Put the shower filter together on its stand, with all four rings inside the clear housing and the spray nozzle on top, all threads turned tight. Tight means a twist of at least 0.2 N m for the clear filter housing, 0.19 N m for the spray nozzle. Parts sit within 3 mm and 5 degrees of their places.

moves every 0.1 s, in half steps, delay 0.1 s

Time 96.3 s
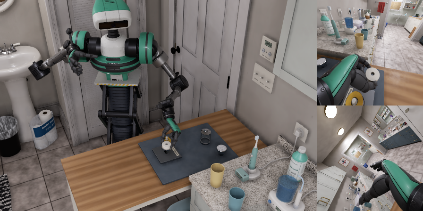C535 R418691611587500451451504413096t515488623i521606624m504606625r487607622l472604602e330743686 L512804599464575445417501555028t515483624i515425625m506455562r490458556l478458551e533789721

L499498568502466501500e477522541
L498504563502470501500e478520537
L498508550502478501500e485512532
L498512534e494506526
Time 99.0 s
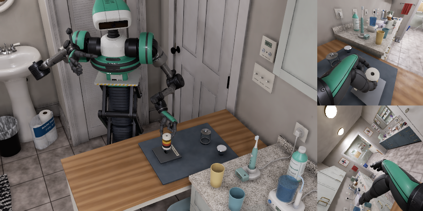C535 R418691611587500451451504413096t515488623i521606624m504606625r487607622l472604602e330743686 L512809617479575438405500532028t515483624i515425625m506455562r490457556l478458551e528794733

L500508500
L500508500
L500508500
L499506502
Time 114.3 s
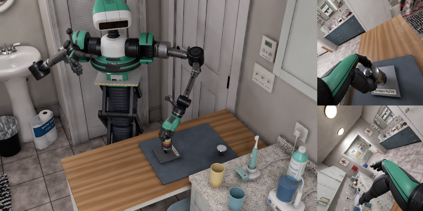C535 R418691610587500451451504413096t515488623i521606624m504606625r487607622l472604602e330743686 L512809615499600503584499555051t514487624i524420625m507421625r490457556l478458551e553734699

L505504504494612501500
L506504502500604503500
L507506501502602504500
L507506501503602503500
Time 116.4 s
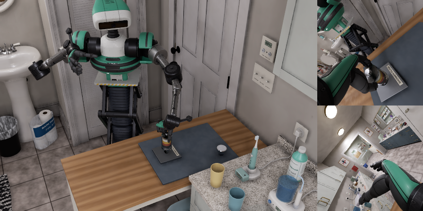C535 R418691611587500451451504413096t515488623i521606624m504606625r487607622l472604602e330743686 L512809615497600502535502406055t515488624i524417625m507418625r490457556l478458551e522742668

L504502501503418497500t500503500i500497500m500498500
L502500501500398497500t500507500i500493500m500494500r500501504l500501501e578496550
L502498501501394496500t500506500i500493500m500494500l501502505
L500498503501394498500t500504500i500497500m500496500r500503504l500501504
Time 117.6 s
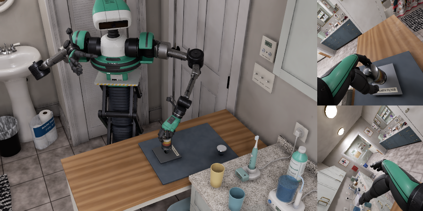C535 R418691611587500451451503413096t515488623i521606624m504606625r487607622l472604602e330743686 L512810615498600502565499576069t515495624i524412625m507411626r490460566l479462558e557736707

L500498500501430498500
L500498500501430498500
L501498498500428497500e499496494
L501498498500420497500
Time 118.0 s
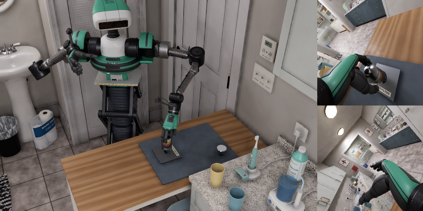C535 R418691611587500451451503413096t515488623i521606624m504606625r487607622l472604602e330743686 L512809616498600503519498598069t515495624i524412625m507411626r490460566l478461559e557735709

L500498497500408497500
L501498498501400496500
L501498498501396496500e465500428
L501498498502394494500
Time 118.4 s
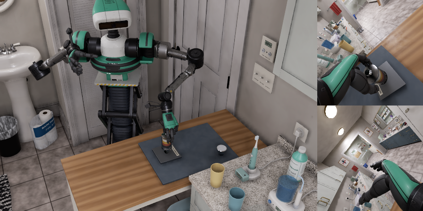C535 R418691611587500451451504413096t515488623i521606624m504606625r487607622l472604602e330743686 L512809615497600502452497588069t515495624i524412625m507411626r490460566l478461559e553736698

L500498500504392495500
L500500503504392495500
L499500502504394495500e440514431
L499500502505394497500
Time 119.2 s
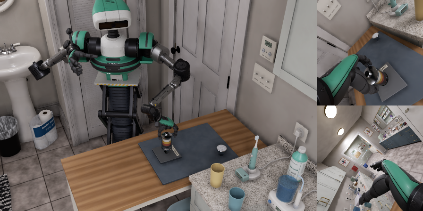C535 R418691610587500451451504413096t515488623i521606624m504606625r487607622l472604602e330743686 L512809615498600502408499461069t515495624i524412625m507411626r490460566l478461559e532741675

hold
hold
hold
Lt500497500i500503500m500503500
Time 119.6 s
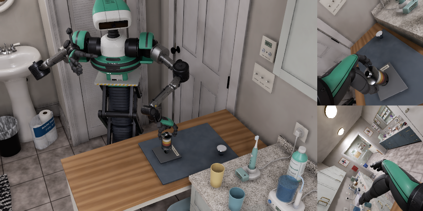C535 R418691611587500451451503413096t515488623i521606624m504606625r487607622l472604602e330743686 L512809616498600501408499460069t515495624i524412625m507411626r490460566l478461559e532741675

L496500499500500497500t500491500i500509500m500508500
L494498501498500496500t500497500i500503500m500505500
L496498502t500493500i500503500m499503499r500500499
Lt501486499i499505500m499505499r500500497l501500498
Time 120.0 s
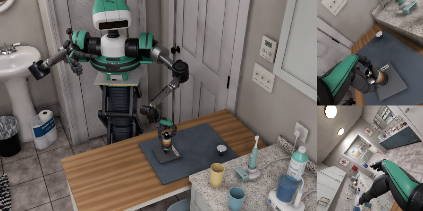C535 R418691610587500451451504413096t515488623i521606624m504606625r487607622l472604602e330743686 L511809616500600501408500460057t515490624i524417625m507418625r490460566l478461559e532741674

L500500500500502500500t501477497i499511499m499510498
L502500501500508500500t501478497r500500497l501499497
L502502501500542500500t502477496i499512499m500511498r500500497
L503502500500580500500r500500497l500500498
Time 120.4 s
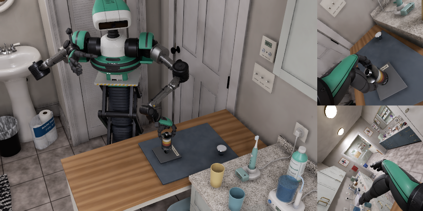C535 R418691610587500451451504413096t515488623i521606624m504606625r487607622l472604602e330743686 L511809615500600501406500467052t515487624i524419625m506420625r490460563l479460556e532741675

L502504501500598503500r500500497l500500498
L502504501500600503500r500500497l500500498
L500504500500600503500
L501504498500602503500r500499497l500499498
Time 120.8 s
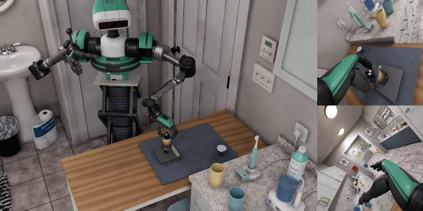C535 R418691611587500451451503413096t515488623i521606624m504606625r487607622l472604602e330743686 L511809616500600501411500545052t516486624i523419625m506420625r490460559l479460554e545738687

L500506500500602503500
L498504499500602503500
L497506500502602504500r500499499l500499498
L499506502502602504500
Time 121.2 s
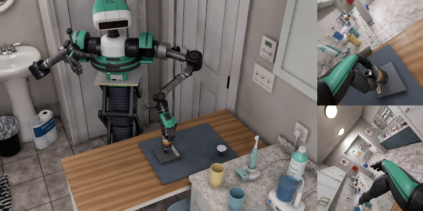C535 R419691611587500451451503413096t515488623i521606624m504606625r487607622l472604602e330743686 L512809616500600501466499594052t515486624i523419625m506420625r490459557l478459552e555737703

L497506503502602504500
L496506505502602504500r499498499
L495504506504594508500
L495504503507586513500
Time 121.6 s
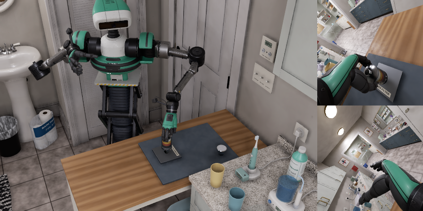C535 R419691611587500451451504413096t515488623i521606624m504606625r487607622l472604602e330743686 L512809616500600500531499595052t514486624i523419625m505419625r490458556l478458551e558736710

L497504503507592511500
L500506503497612500500
L500506503493618499500
L500504503496610502500
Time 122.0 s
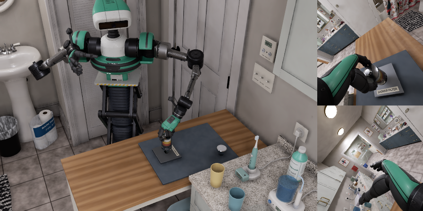C535 R418691611587500451451504413096t515488623i521606624m504606625r487607622l472604602e330743686 L512809615500600500592500540052t514486624i523419625m505419625r490457556l478458551e553739700

L500504503499598504500
L502504501502572504500
L502506501503548503500
L500504503502538501500
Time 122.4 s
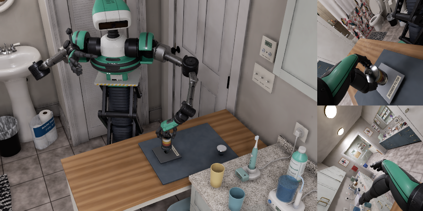C535 R418691610587500451451504413096t515488623i521606624m504606625r487607622l472604602e330743686 L512809615498600499599502486052t515486624i523419626m505419625r490457556l478458551e545742688

L500504503502534501500
L502506501502534501500
L502504501502538501500
L502504501502560501500
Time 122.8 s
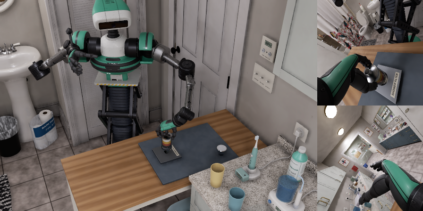C535 R418691611587500451451504413096t515488623i521606624m504606625r487607622l472604602e330743686 L512809615497600500592502460052t515485624i523419626m505419625r490457556l478458551e539744682

L502506501503584503500
L502506501503598503500
L502504501502600501500
L503504503502570501500
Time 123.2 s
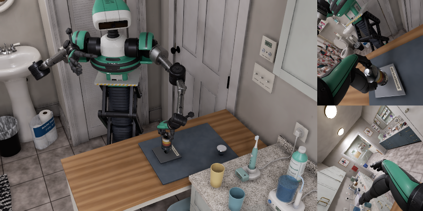C535 R418691610587500451451504413096t515488623i521606624m504606625r487607622l472604602e330743686 L512809615497600501546502411052t514485624i523418626m505419625r490457556l478458551e524745670

L504504501503530500500
L504504501503508500500
hold
L501500498500500500500
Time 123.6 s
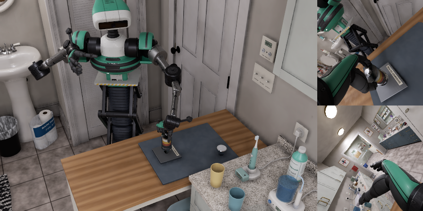C535 R418691611587500451451503413096t515488623i521606624m504606625r487607622l472604602e330743686 L512809615497600502533503406052t514485624i523418626m505419625r490457556l478458551e521745668

hold
hold
hold
hold
L500500500500500500500
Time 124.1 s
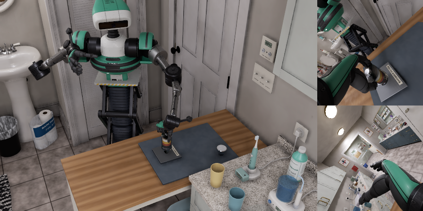C535 R418691611587500451451504413096t515488623i521606624m504606625r487607622l472604602e330743686 L512809615497600501533502406052t515485624i524418626m506419625r490457556l478458551e521745669

hold
hold
hold
L504502501503500500500t501487499i499508500m500507499
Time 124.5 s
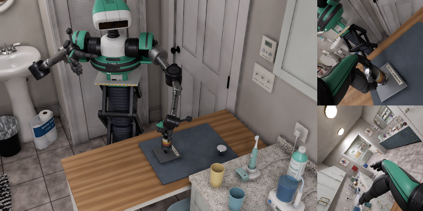C535 R418691611587500451451503413096t515488623i521606624m504606625r487607622l472604602e330743686 L512809615497600501533502406052t515485624i524418626m506419625r490457556l478458551e522745669

L506504502t500498500i500501500m500501500
L506504502503500500500t500501500i500499500m500499500
L504504501503492500500t500501500i500499500m500499500
L503504503504456498500t501502500i500498500m500498500
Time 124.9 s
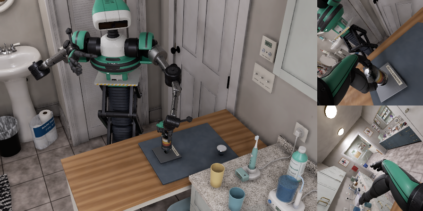C535 R418691611587500451451504413096t515488623i521606624m504606625r487607622l472604602e330743686 L512810615497600502535503406056t514487624i524417626m505417625r490457556l478458551e521745668

L503502503503416497500t501502500i500497500m500498500
L502500501501398496500t501508500i500494500m500493500r500502502l500501502
L500498503503394497500t500507500i500496500m501494500r500501504l500501503e587498565
L497496503503392497500t500505500m501497500r500502507l501502506
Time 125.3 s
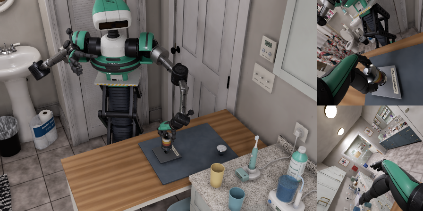C535 R419691610587500451451504413096t515488623i521606624m504606625r487607622l472604602e330743686 L513810615498600503587503450067t515493624i524411626m506411626r490458558l478459552e535746678

L497496503503392497500m501501500l501501503
L497496503501394498500r500500504
L499498502500394497500r500500502l500500502e565472588
L499498502501398496500r500500502
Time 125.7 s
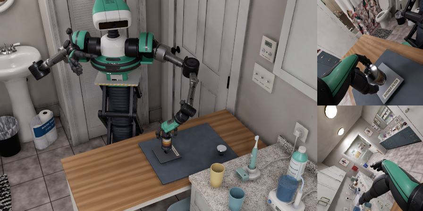C535 R418691611587500451451504413096t515488623i521606624m504606625r487607622l472604602e330743686 L513810615498600503598501517068t515495624i524411626m507411626r490459563l478460556e548745692

L497498503503404497500r500500502
L497498500501412498500r500500502l500500502
L497498500500420497500r500501501
L500498500500424497500
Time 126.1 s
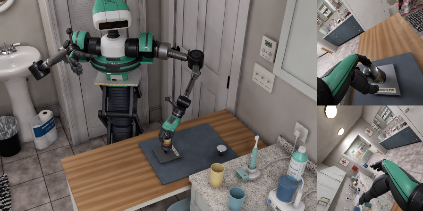C535 R418691611587500451451503413096t515488623i521606624m504606625r487607622l472604602e330743686 L513810615498600504565498576068t515495624i524411626m507412626r490459566l478460558e556739706

L500500500500426497500l501500501
L500498500500426497500
L500498500503424497500
L501498498501416496500
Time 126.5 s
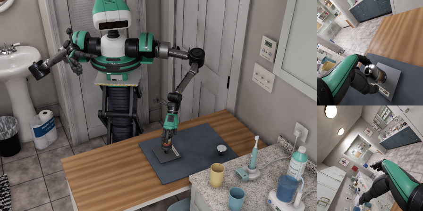C535 R418691611587500451451503413096t515488623i521606624m504606625r487607622l472604602e330743686 L512810616497600504508497600068t515495624i524411626m507412626r490460566l479460559e557738710

L500498497501404496500
L500498497501396496500e474512440
L501498498502394494500
L501496498503394493500
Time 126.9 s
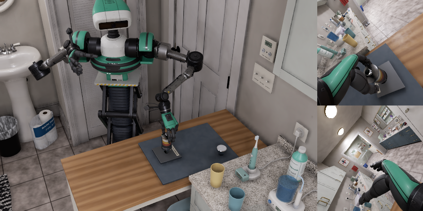C535 R418691611587500451451504413096t515488623i521606624m504606625r487607622l472604602e330743686 L512809616496600502438496579068t515495624i524411626m507412626r490460566l479460559e552741699

L502500501505394494500
L502500501504394495500e441522427
L499500502504394495500
L499498502507392495500
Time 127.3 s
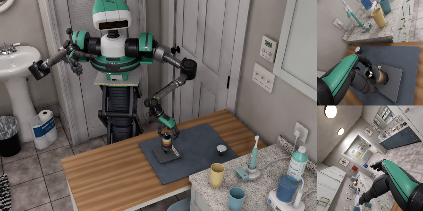C535 R418691610587500451451504413096t515488623i521606624m504606625r487607622l472604602e330743686 L513809615497600501402496521068t515495624i524411626m507412626r490460566l479460559e544745687

L497500503507396495500e437520447
L497498503503430497500
L499498502501472498500
hold
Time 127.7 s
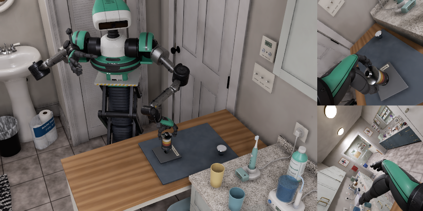C535 R418691610587500451451504413096t515488623i521606624m504606625r487607622l472604602e330743686 L512809616497600503408499460068t515495624i524411626m507412626r490460566l479460559e532749677

hold
hold
hold
L498500499498500499500t500495500i500502499m500504499
L498500499495500496500t500489500i500508499m500510499
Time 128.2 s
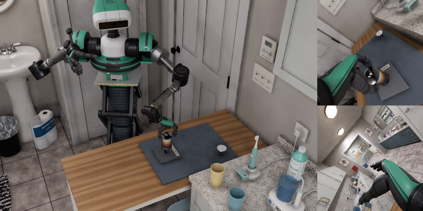C535 R418691611587500451451504413096t515488623i521606624m504606625r487607622l472604602e330743686 L512809616497600503408499460068t515495624i524411626m507412626r490460566l479460559e532749676

L496500499494500495500t500489500i500511500m500511500
L497500500t500498500i500500501m499500500
Lt501493500i500499500m500499500r500499499l500500499
L502502501500502500500t501485499i499503500m500504499r500500497l500500497
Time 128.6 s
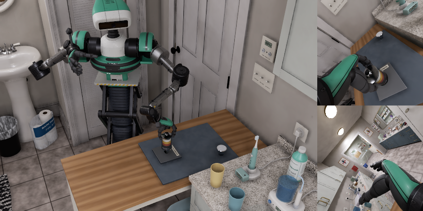C535 R418691611587500451451504413096t515488623i521606624m504606625r487607622l472604602e330743686 L512809616500600500408500460056t515489624i524417626m506418625r490460566l479460559e532749676

L502502501500518500500t501479497i499508499m500508498
L502504501500554500500r500500497
L503504503500586500500t501477496i500511499m500511498r500500497l501499498
L503502503502600501500l501499498
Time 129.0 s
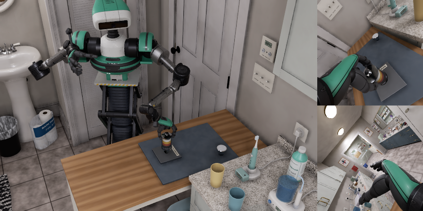C535 R418691610587500451451504413096t515488623i521606624m504606625r487607622l472604602e330743686 L511810615500600500401500486052t515486624i523418625m506419625r490460562l479460556e537747681

L504504501502602501500r500500497l501499498
L503504500502602501500l500500498
L502504501500602500500r500499497l500500498
L502506501499602502500
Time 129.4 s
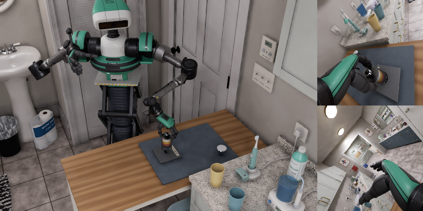C535 R418691611587500451451503413096t515488623i521606624m504606625r487607622l472604602e330743686 L511809616500600500413500550052t516486624i524420626m506419625r490460560l479459554e546744690

L502506501502602501500r500499498l500499498
L499506502502602501500
L499506502503602503500
L499506504503604503500r500499499
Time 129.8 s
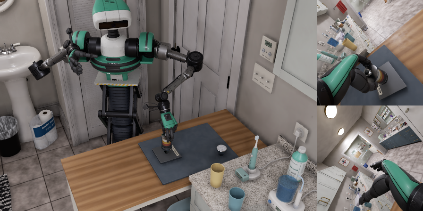C535 R418691611587500451451503413096t515488623i521606624m504606625r487607622l472604602e330743686 L512809616501600500471500596052t516486624i524419626m506419625r490459557l478459552e555740705

L499506504502602504500
L497504503502594510500
L497504503507590511500r500499499l500500499
L499504502502604504500
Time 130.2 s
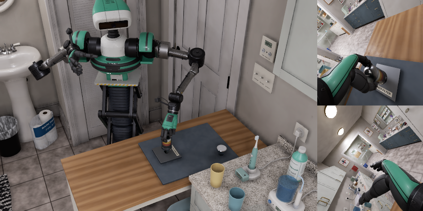C535 R418691611587500451451504413096t515488623i521606624m504606625r487607622l472604602e330743686 L512809615499600501549499587052t514486624i524419626m506419625r490458556l478458551e557739709

L499504502496614499500
L499504502494612501500
L499504502497606503500
L499504502500604503500
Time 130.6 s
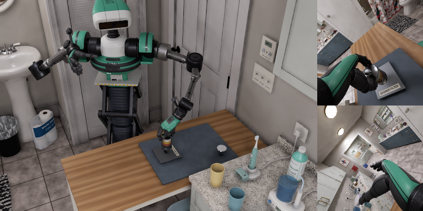C535 R418691611587500451451504413096t515488623i521606624m504606625r487607622l472604602e330743686 L512809615500600499594500535052t515486624i524419626m506419625r490457556l478458551e553742700

L500504500502602501500
L502504501502602501500
L502504501502602501500
L502504501502602501500
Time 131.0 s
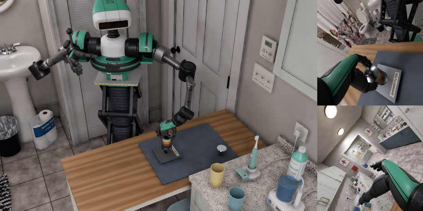C535 R418691611587500451451504413096t515488623i521606624m504606625r487607622l472604602e330743686 L512810615498600498588501452052t514486624i524419626m506419625r490457556l478458551e536748679

L502504501502602501500
L502504501503592503500
L502502501503556500500
hold
